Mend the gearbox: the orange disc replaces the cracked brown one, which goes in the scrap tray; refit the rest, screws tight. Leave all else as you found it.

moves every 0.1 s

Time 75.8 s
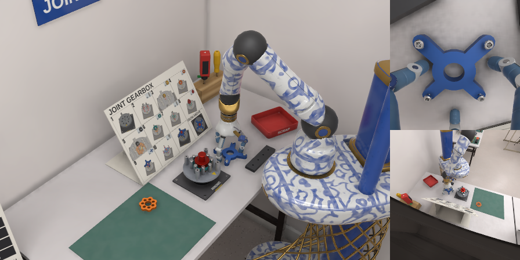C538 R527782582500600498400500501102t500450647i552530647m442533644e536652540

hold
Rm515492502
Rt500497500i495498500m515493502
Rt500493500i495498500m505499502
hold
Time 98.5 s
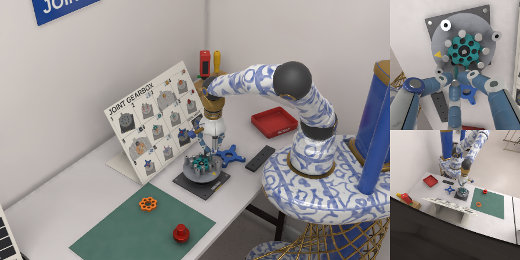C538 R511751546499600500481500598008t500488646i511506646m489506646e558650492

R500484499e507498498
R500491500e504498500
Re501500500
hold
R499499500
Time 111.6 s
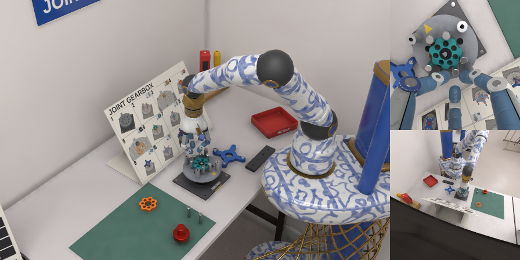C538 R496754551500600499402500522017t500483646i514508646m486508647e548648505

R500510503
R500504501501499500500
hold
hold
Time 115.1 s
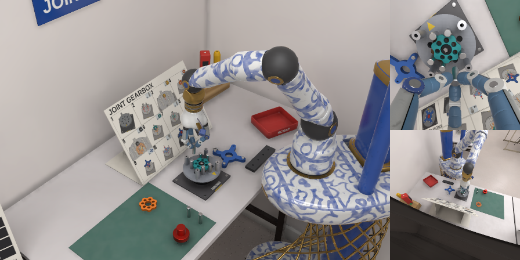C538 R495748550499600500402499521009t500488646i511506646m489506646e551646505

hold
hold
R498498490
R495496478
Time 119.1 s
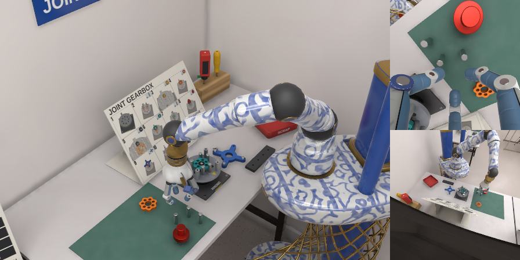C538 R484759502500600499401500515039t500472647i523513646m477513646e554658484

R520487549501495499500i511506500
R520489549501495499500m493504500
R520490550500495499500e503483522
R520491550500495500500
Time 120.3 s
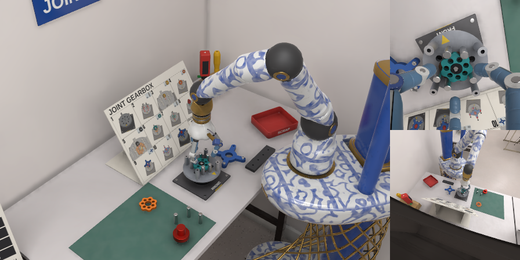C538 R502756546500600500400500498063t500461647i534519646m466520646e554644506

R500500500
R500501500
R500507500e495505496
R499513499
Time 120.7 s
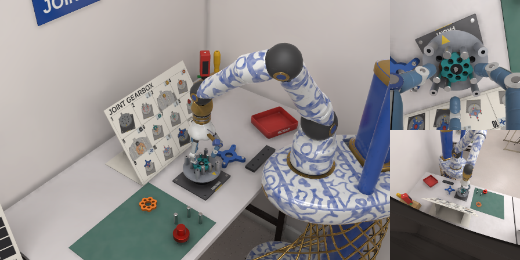C538 R502757546500600500400500498063t500461647i534519646m466520646e553645506

R499517499
R500517500
R501515500
R500512499
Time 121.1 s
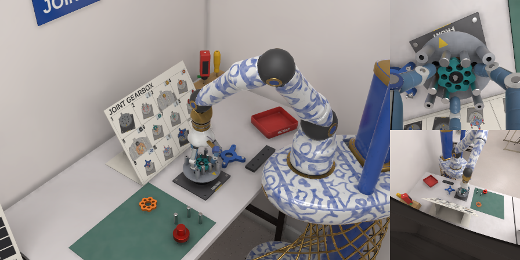C538 R502764545500600500400500498063t500461647i534520646m466520646e549648505

R500506500
hold
hold
Rt500503500i498498500m502499500
Rt500505500i496497500m504498500
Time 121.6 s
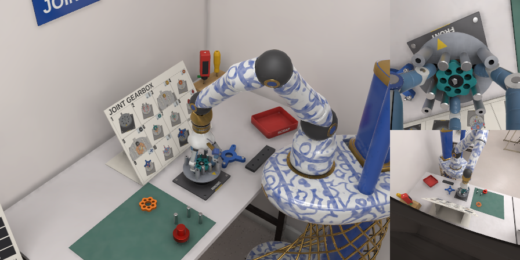C538 R502765545500600500400500498063t500461647i534520646m466520646e548649505

hold
Rt500501500i496497500m504498500
R500500500t500499500i500499500m504498500
Rm504498500
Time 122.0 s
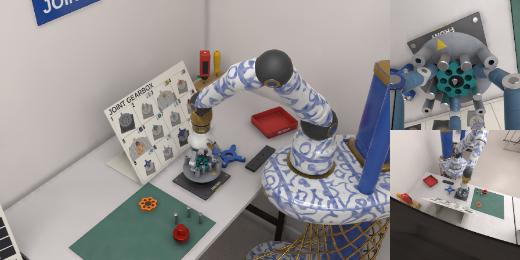C538 R502765545500600500400500498056t500463647i531519647m470517646e548649505

Ri501500500m504498500
Rt500507498i492495498m505497498
Rt500513497i485491495m512493496
Rt500518495i479487492m517489493
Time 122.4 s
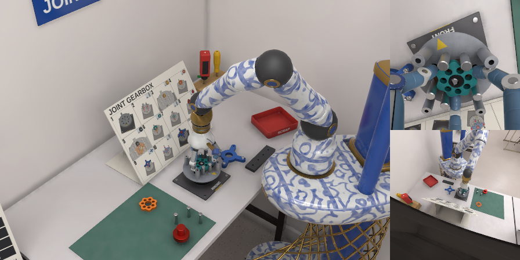C538 R502765545500600500400500498052t500464646i529518646m473516646e548649505

hold
Ri483487493
Rm516490493
hold
hold
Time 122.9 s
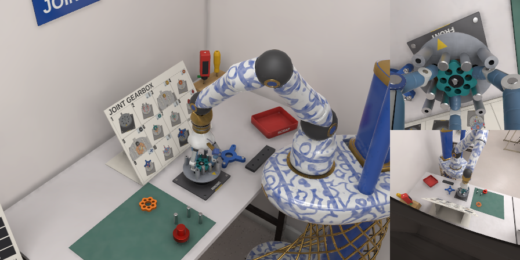C538 R502765545500600500400500498051t500465646i528518646m474516646e548649505

R500496500
R500492500
R500487500i484486493
R500484500
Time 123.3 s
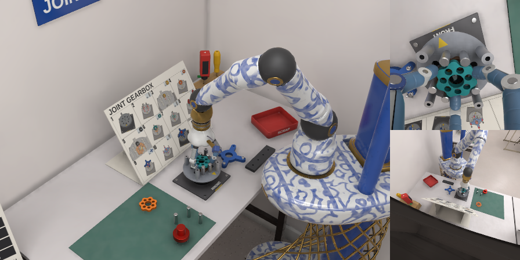C538 R502761545500600500400500498051t500465646i529518646m474516646e550647505

R500483500
R500485500
R500491500
hold
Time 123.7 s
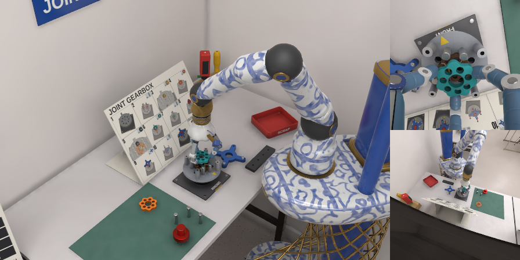C538 R502756545500600500400500498051t500465646i529518646m474516646e554645506

Ri484486493m514489494
hold
R499499499
R493497492
R486496484e499506488
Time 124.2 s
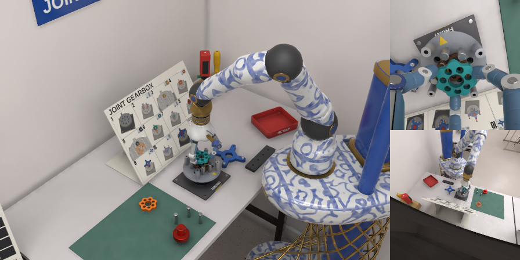C538 R501756545500600500400500498051t500464647i529518646m474516646e553645505

R478496473e496510483
R471496465e494513482
R467499460499500500500i485485493e491516481
R467504459
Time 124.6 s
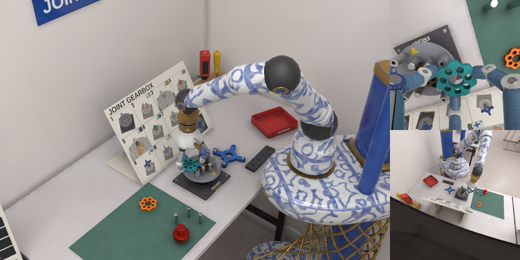C538 R490755531501600500400501498051t500464647i529517646m474515646e551650498

R468511460499500500500
R469517462499501500500
R469522463
R469523462
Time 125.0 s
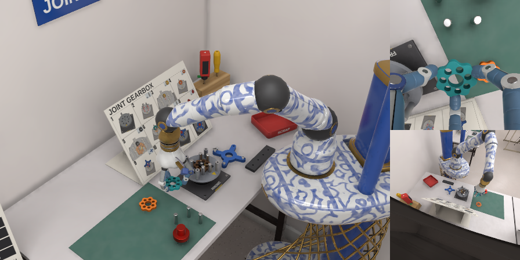C538 R477761515502600500400502499051t500464647i529517646m474515646e544661491

R469523463499500500500
R470523464e481534488
R470525464
R471525465m513488494
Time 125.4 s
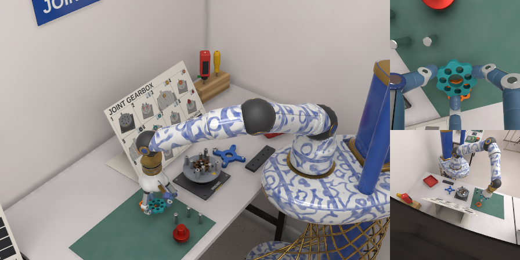C538 R464770499503600500400503499051t500464647i529517646m474515646e536675486

R477524473
R484523482
R492519492
R497515498499501501500
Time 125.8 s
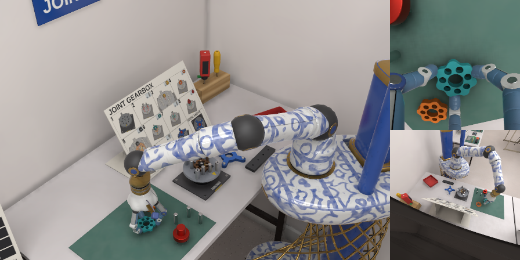C538 R457780490502600500400502499051t500464647i529517646m474515646e530686485

R500508501
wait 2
Rt500509498i492493498m507495498
Rt500501500i499500500m501500500
Rt500499500i501500500m499500500
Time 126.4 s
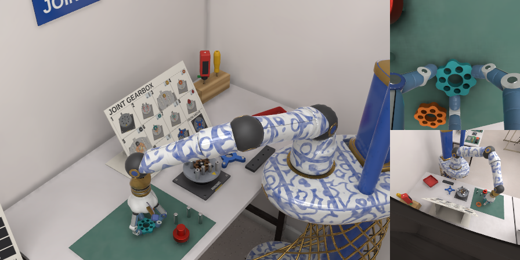C538 R457781491501600499400501500051t500463647i529516646m474515645e530686485

R500503500t500499500i502501500m498501500
Rt500498500i502501500m498501500
Rt500497500i503502500m497502500
Rt500495500i505503501m492505501
Ri506504502m490506502
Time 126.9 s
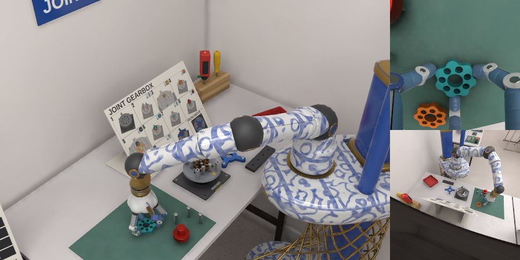C538 R457781490502600499400502500056t500460647i531517645m472516645e530686485

Rt500495500i507505502m489507502
Ri508505502m488507502
Rt500501500i509505502m488507502
Rt500503500i510505502m489507502
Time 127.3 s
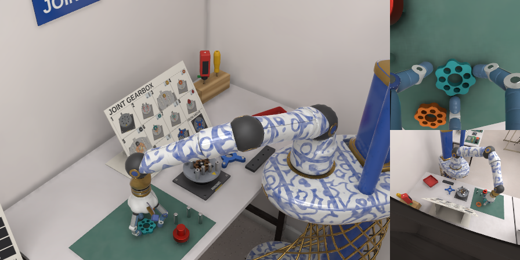C538 R457781490501600499400501500064t500456647i532519646m467519645e530686485

Rm490507503
Ri509505502
Ri509505501m491506502
R500499501m491506502
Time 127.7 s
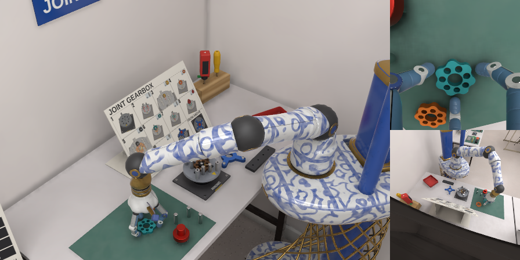C538 R457781490501600499400501500067t500459647i536521647m465520646e530686485

R500489501
R504478507500499499500t500506500i494496500m505497500
R512470516t500511500i490494499e512475502
R520469525500498500500t500512500e517469502
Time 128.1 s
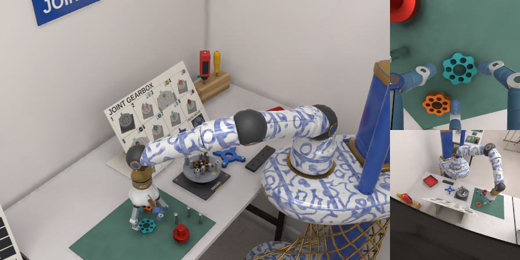C538 R459773493501600499400501499065t500464647i537521647m463522648e533680486

R527473533t500513500i490494499m509494499e519465505
R531476538500498500500t500511500i489494500m511493500e520465508
R532478539t500506500i490494500m511493500
R533479539501498499500t500504500i490494500m511494500
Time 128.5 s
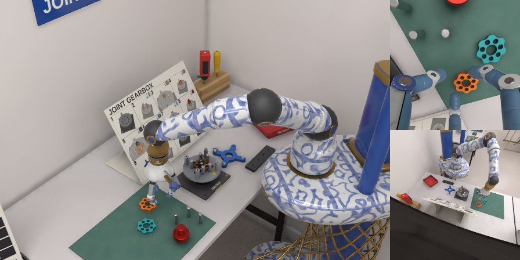C538 R469764506500600498400500497042t500477647i527516647m473516647e541665489

R532479539t500504499i497498499m504498499
R532481539501499499500t500509497i492495497m508495496
R533482540501498500500t500501500i497498500m503499500
R534485540t500503499i494497498m506496498e518476517
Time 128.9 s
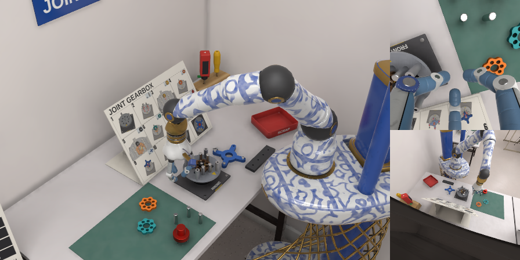C538 R484755524500600499400500494022t500484645i518510645m482510645e549652496

R534487541501499499500t500495502i502501502m498501502e516480517
R533491541501499499500t500497501i501501501m499500501e513482518
R532496540501498499500e511485519
R525503531
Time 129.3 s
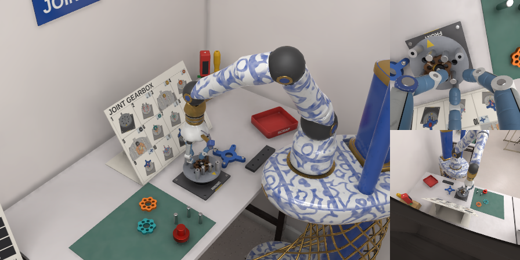C538 R498752540500600499400500492026t500480647i518511646m482510647e555644504

R514511517
R505512507
R502508502
R501502500
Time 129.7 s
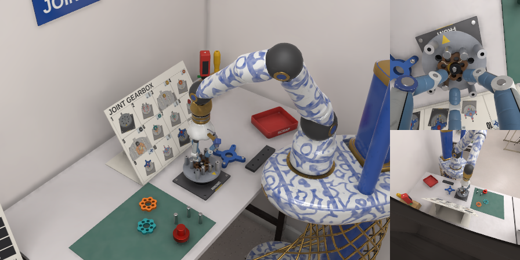C538 R502756545500600500400500492026t500479647i518511646m482510647e554644506

hold
hold
R500507500500499501500
R500513499
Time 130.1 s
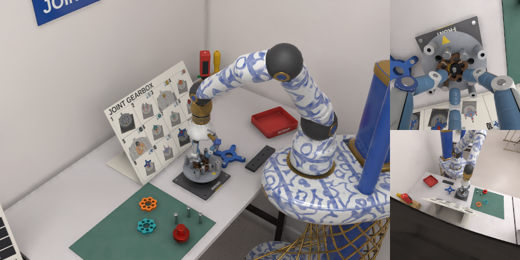C538 R502757545500600500400500491026t500479647i518511646m482510647e554645506

R499517499
R500517499
R501515500
R501512501
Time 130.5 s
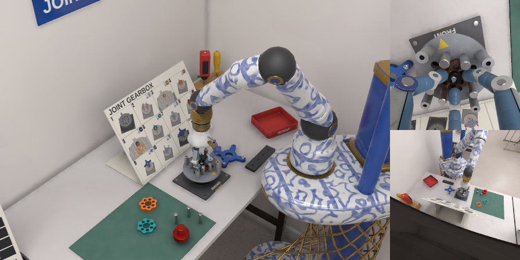C538 R502764544500600500400500491026t500479647i518511646m482510647e549647506

hold
R500503500
Rt500505500i496498500m504498500
hold
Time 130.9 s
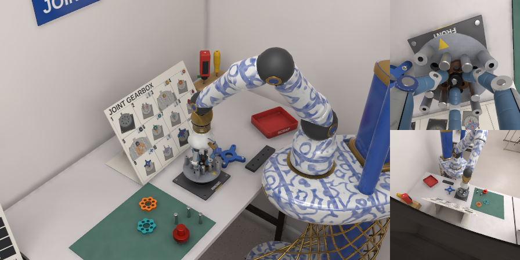C538 R502765545500600500400500491023t500481647i517510646m483510646e549648507

hold
Rt500499500i501500500m504498500
Rt500502499i497498499m503498499
Rt500506498i493496497m506496497
Rt500509496i489494495m509495495
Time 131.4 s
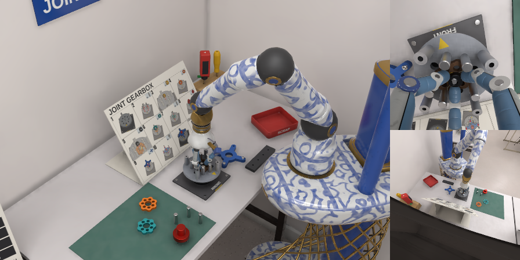C538 R502765545500600500400500491019t500483646i516509646m486508646e549648506

Rt500509496i489494495m510495495
hold
hold
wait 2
R499498499
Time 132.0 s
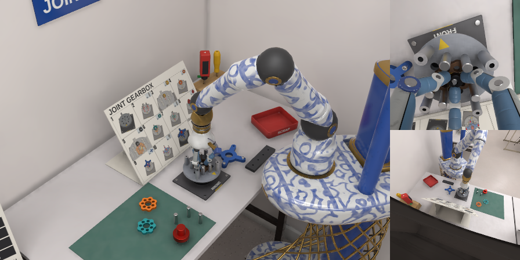C538 R502765545500600500400500491017t500484646i515509646m486508646e548648507

R499494499
R500488500e507496497
R500483500
R499482499
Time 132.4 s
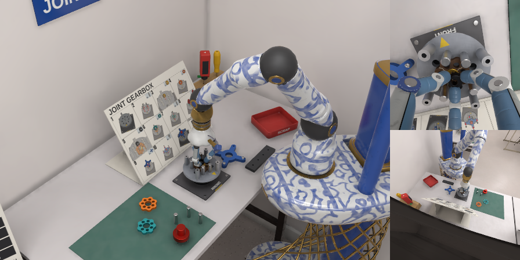C538 R502761545499600500400499491017t500484646i515509646m486508646e551646506

R500485500
R500491500
hold
hold
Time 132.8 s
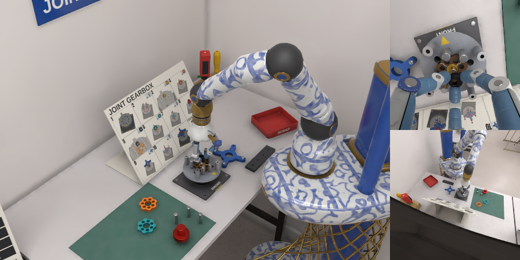C538 R502757544499600500400499491017t500484646i515509646m486508646e554644506

R500500501
hold
hold
R494497492
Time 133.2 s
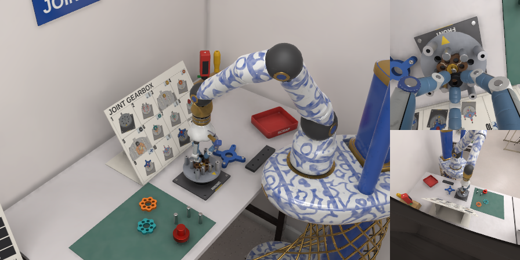C538 R502757545500600500400500491017t500484646i515509646m486508646e554644506

R488495482
R480495471
R475497464500501500500
R473504461
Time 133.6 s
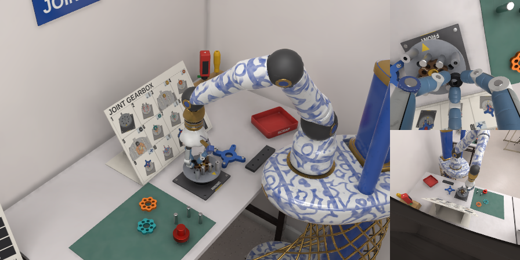C538 R494755534500600500400500491017t500484646i515509646m486508646e553647501

R473513461e488520478
R476525463e483525478
R478533468499501501500e481527482
R480537471e480528485
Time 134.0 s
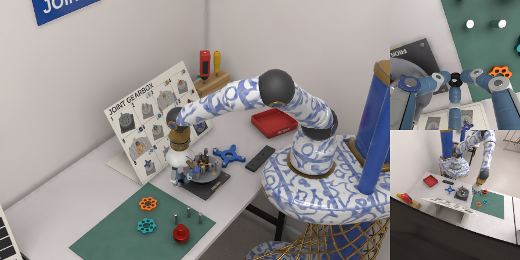C538 R484764519500600500400500492017t500484646i515509646m486508646e547657492

R482537474e481528487
R487533480i490493495
R491527488
R496521495
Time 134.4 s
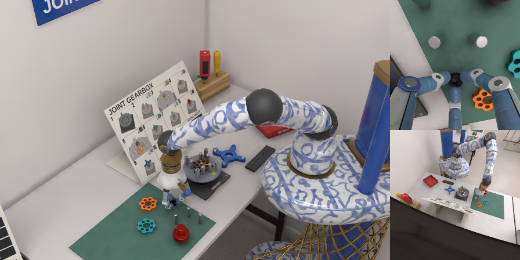C538 R478777510500600500400500493017t500484646i515509646m486508646e540667487

R499515499
R500508500
hold
R500501500
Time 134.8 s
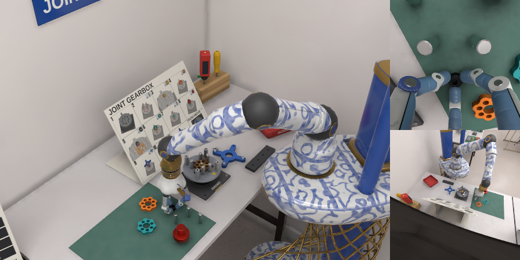C538 R477781510499600500400499493017t500484646i515508646m486508646e538669487

hold
Rt500506498i492495496m507496497
Rt500502499i497498499m502499499
Rt500499500i501500500m499500500
Rt500498500i501501500m499501500
Rt500498500i502501500m498501500
Rt500497500i502501500m498502500
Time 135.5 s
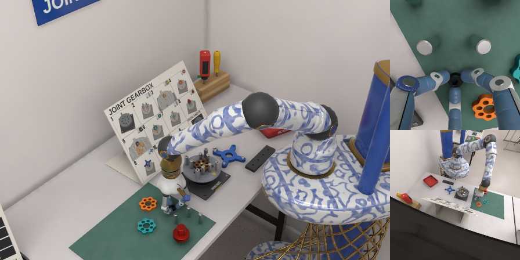C538 R477781510499600500400499493020t500482646i516509646m485509646e538669488

Rt500494500i505503500m495503500
Rt500493501i506503501m494504501
Rt500493501i506504501m493504501
Rt500494501i505503501m494504501
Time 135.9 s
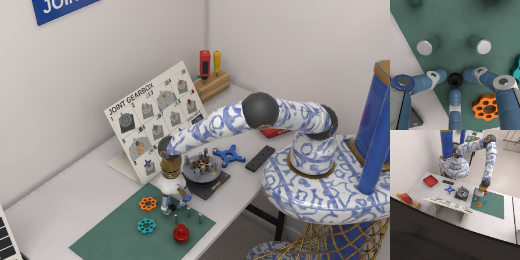C538 R477781509499600500400499493030t500477646i520511646m481511646e538669487

Rt500495501i505503501m494503501
Rt500497501i502502501m497502501
Rt500502500i497499499m503498499
Rt500506498i492496497m508495497
Rt500508497i489494496m511493496
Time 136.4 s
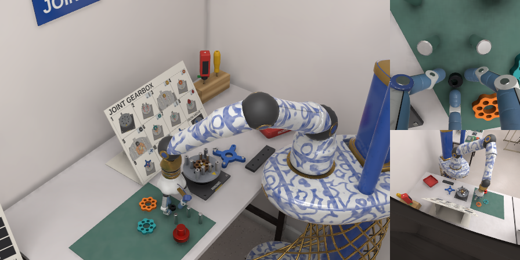C538 R478781509499600500400499493030t500476646i520512645m481511645e538669487

R500499500
R500490500500501500500t500505499i494496498m506497498
R501479502t500491503i510506503m490507503
R505467508t500483504i517510504m483511504
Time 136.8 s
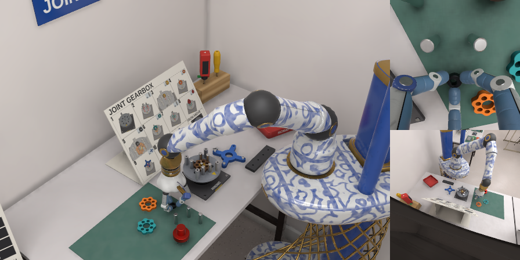C538 R478778510499600500400499493020t500481645i515509644m485508644e540667488

R510459515500501500500t500475502i524515503m475516503e518476507
R515457522t500485500i514508501m485509501
R518459527500501499500t500495499i506503499m494503499
R521466533500502499500i499499499m501499499
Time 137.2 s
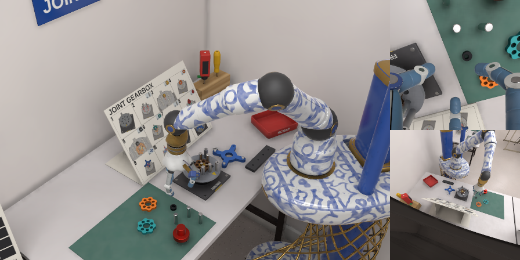C538 R483761518499600499400499495065t500460647i535520647m465521647e548655493

R525472538
R528480542501501499500m501499500
R528488543501501499500e510484517
R527495543501502499500e506489516
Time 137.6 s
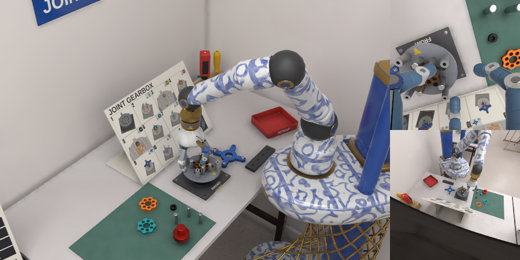C538 R494752534499600499400499497062t500461646i534519646m466519646e555646502

R526500539e503492515
R518507526e497498510
R508513512501501499500e492503503
R502511503
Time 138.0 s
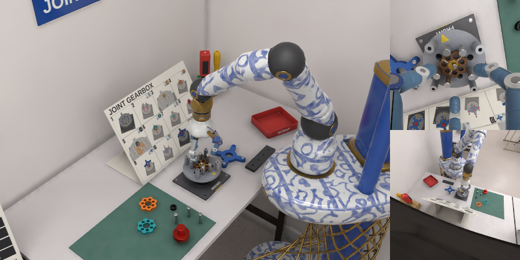C538 R502754546500600499400500498062t500461646i534519646m466519646e554644506

hold
hold
hold
R499506500
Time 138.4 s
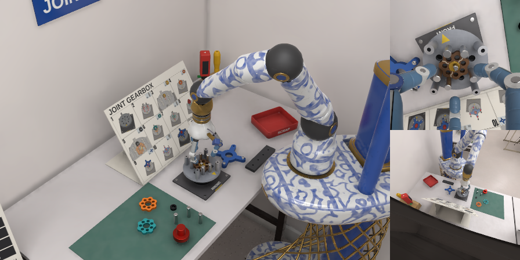C538 R502756546500600500400500499062t500461646i534519646m466519646e554645506

R499512499500499500500
R500516499
R500517500
R500517500
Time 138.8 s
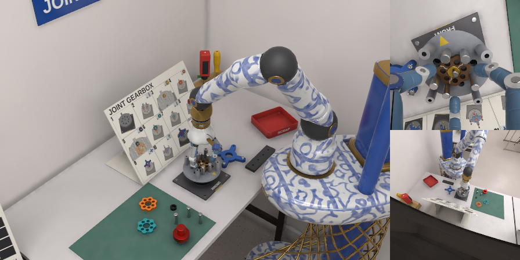C538 R502762546500600500400500498062t500461646i534519646m466519646e550647506

R500516500
R501514500
R501510501
R500505500
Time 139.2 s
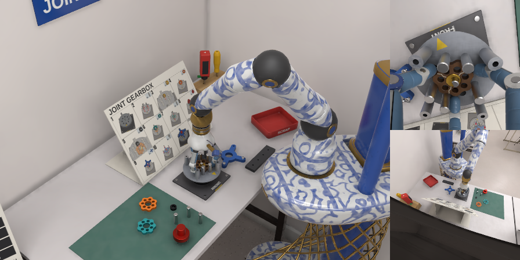C538 R502767546500600500400500498062t500461646i533519646m466519646e546649506

Rt500502500i498499500m502499500
Rt500505501i496498501m504498501
R500503500500500499500
Rt500505500
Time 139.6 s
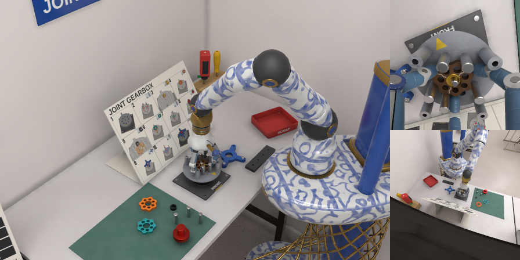C538 R501767546500600500400500498059t500464647i533518646m467518646e546649506

Rt500500499i495498500m504498500
Rt500500499m505498500
Ri495498500
Ri499500500
Rm505498500
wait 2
